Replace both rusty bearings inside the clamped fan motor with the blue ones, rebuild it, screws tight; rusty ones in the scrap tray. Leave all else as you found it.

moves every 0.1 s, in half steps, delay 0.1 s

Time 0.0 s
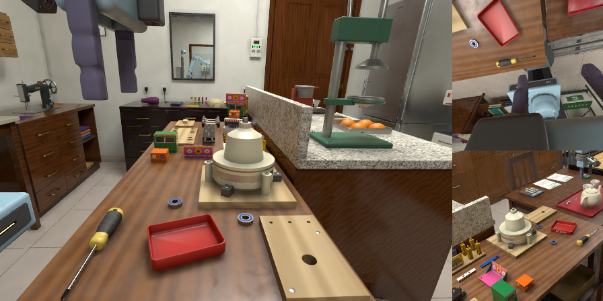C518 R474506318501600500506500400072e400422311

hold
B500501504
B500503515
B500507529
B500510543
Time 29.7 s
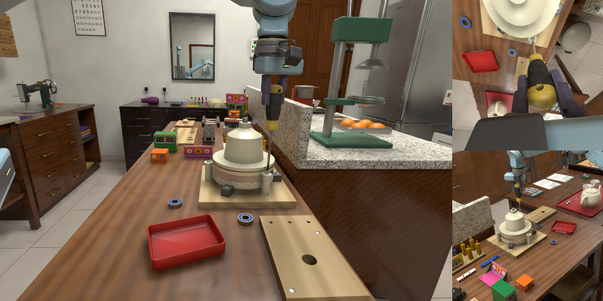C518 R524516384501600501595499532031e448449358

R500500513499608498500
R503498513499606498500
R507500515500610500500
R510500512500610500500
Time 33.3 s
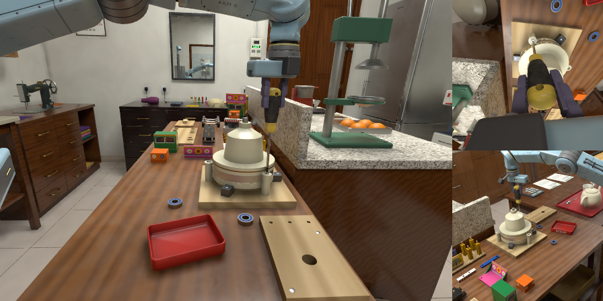C518 R532518388501600499417500444031e451463373

R485508507500386503500
R483508504497384503500
R483508501497384503500
R482508497498386504500
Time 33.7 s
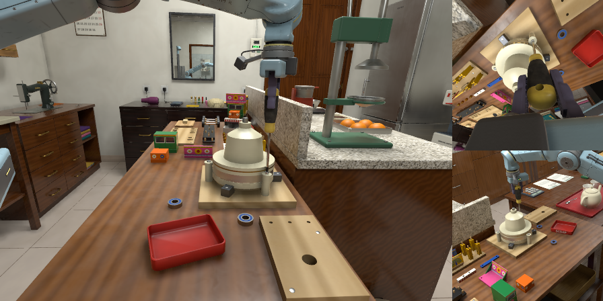C518 R529518389502600500476500403031e449459372

R484508493497386503500
R484508490497384503500
R486508486497386503500
R489508483497388503500
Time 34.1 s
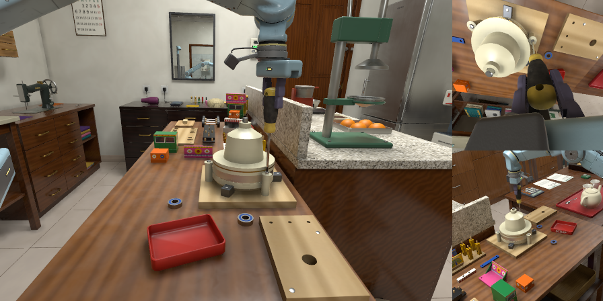C518 R526518389502600500566499424031e447452366

R492508481498390501500
R496508483497392503500
R499508483497390503500
R502508483498394501500
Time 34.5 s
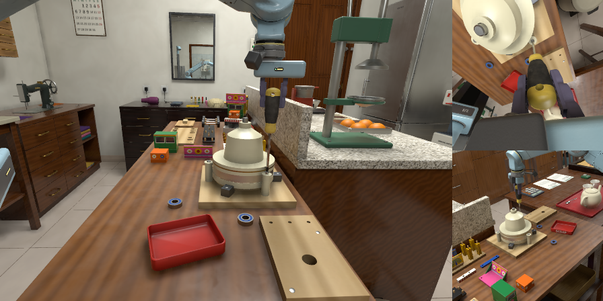C518 R524518386501600501600499496031e448450359

R503508482498394501500
R504502486498418501500
R502492493498460501500
R499486498498512501500
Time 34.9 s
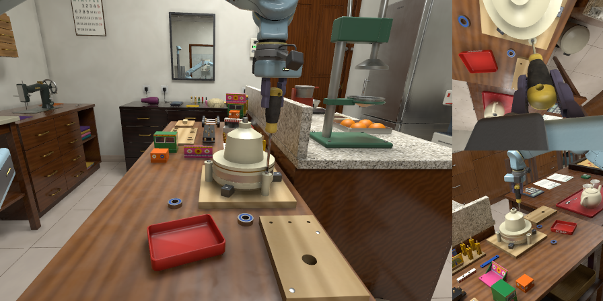C518 R525518383501600502583498555031e450450355

R495488507497562500500
R496496514499592498500
R499500514499604498500
R500498513500608500500
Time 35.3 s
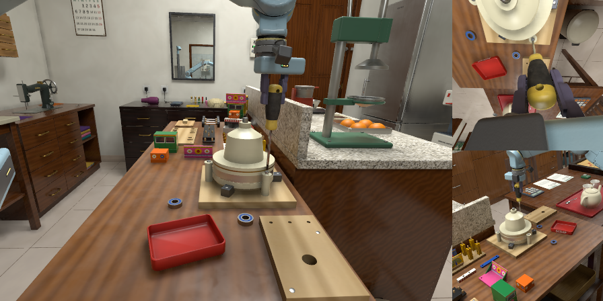C518 R524516385501600500599499512031e448449359

R504500515500608500500
R506500513498606501500
R507500512498608501500
R512498511499614498500
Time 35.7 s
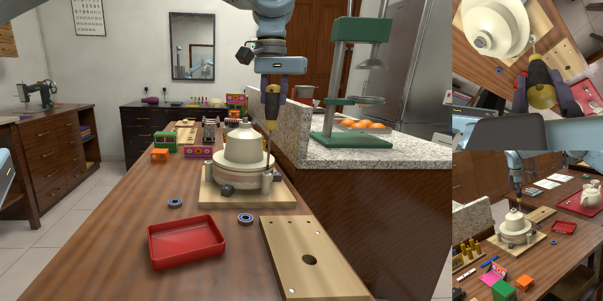C518 R525516387501600500577499437031e448452366

R513500507499612498500
R514500504500614500500
R514500501500612500500
R516500497500614500500
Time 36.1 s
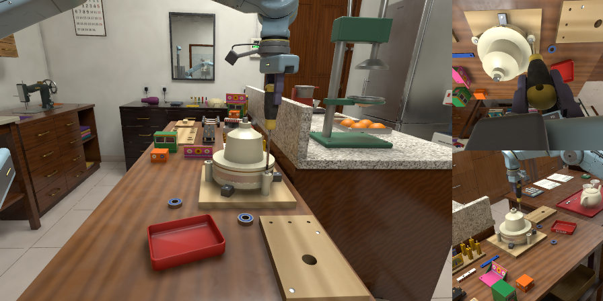C518 R527516389501600499515499401031e448456370

R515502496498614501500
R514500491500614500500
R511500491500612500500
R508498488500612500500
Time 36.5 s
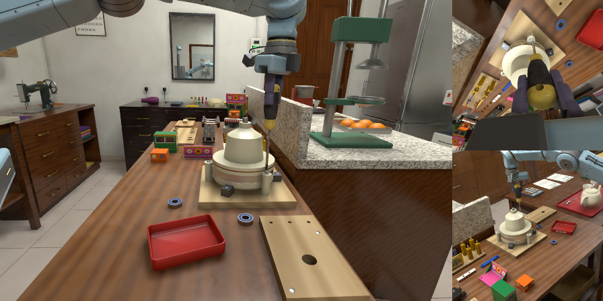C518 R531516388500600499435499424031e451462372

R507500487500612500500e503516510
R503500485500614500500
R497500484500612500500
R496500483500612500500
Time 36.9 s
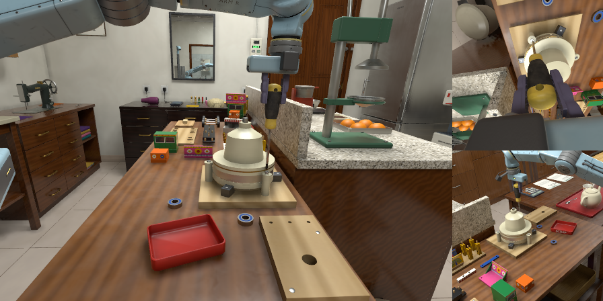C518 R532516385499600499400499499031e452466374

R494498487500614500500
R491500489500614500500
R490500490500606500500
R492498494500566500500
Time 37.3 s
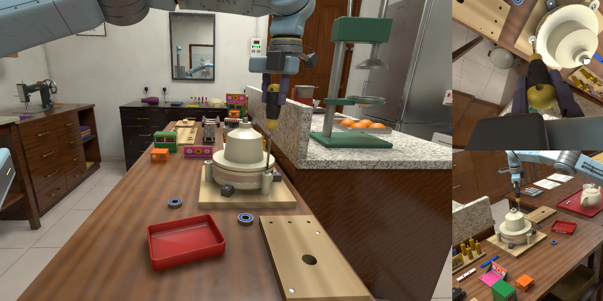C518 R530516382499600501440499580031e449465378

R497498497500524500500
hold
R500500500
R500502500
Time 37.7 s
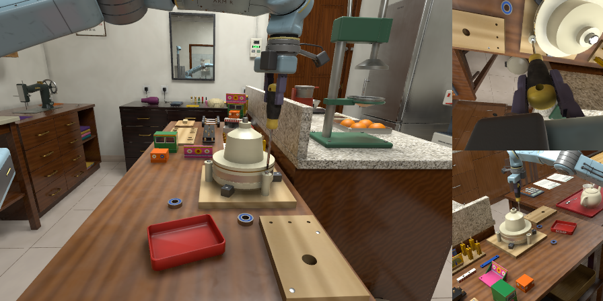C518 R530516382499600501457499591031e448464379

R500510500
R501518502500492500500
R505516503500454500500
R509508505501412502500
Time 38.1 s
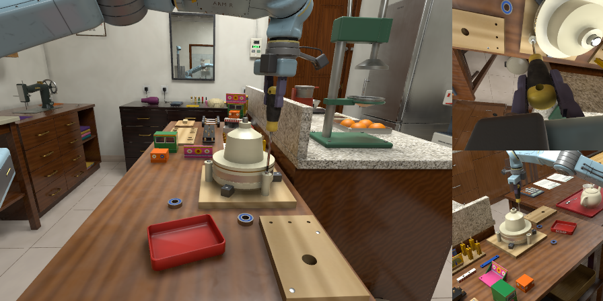C518 R530518382499600501451499587031e449465379

R510508510501390502500
R509508514500384503500
R505508516498386501500
R501508517500384503500
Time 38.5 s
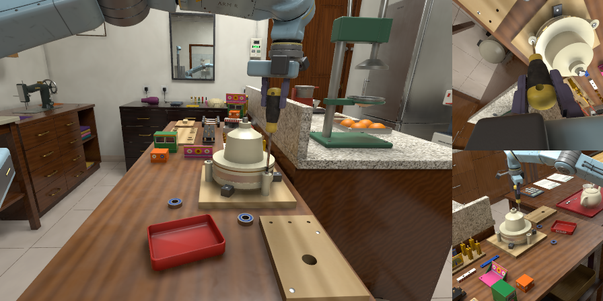C518 R532518384499600500407499536031e451466374

R497508515501384502500
R493508513501386502500
R490508513500386503500
R486508511498384501500
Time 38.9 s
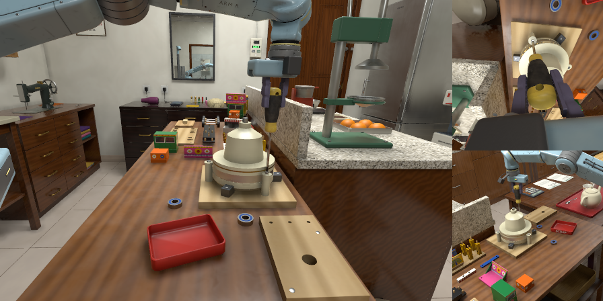C518 R532518387500600499417500444031e452464372

R484508508498388501500e487478503
R483508504497384503500e487480500
R483508501497386503500
R482508497497386503500
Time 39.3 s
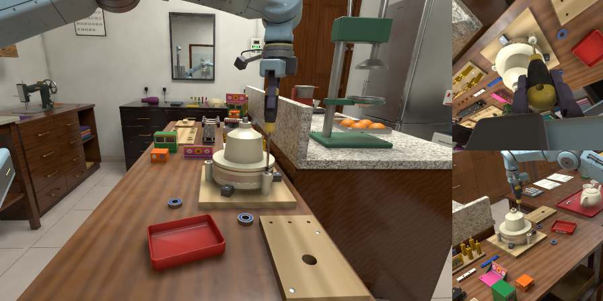C518 R529518389502600499476499403031e449460372

R482508494497384503500
R484508490497386503500
R486508486497386503500
R489508483497386503500
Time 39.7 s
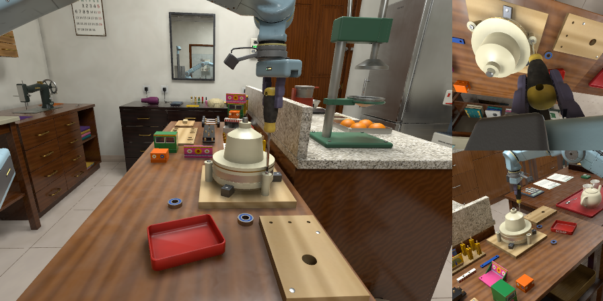C518 R526518389503600500557498418031e447453368

R492508481497390503500
R495508481498392501500
R498508481498390501500
R502508483497392500500
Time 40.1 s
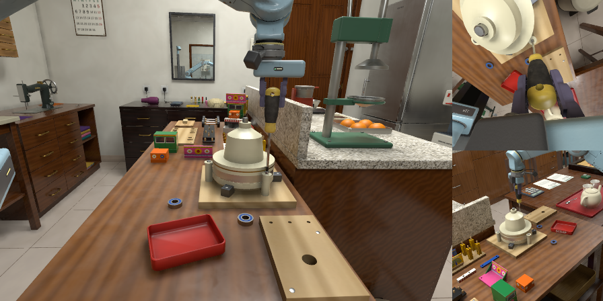C518 R524518386502600502600498496031e448449359

R505508483497394500500
R504502486498420501500
R504492492498462501500
R500486500497512500500
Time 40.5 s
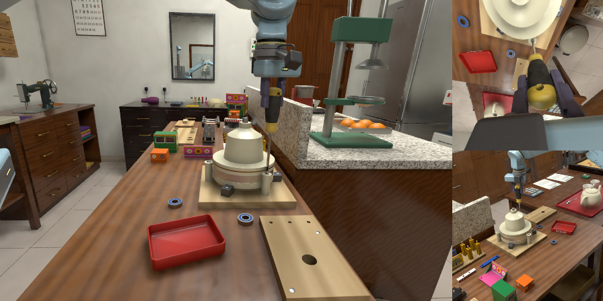C518 R525518383502600502583497555031e449449354

R495488507497562500500
R494496515498592501500
R499500514498606501500
R500500516499608498500
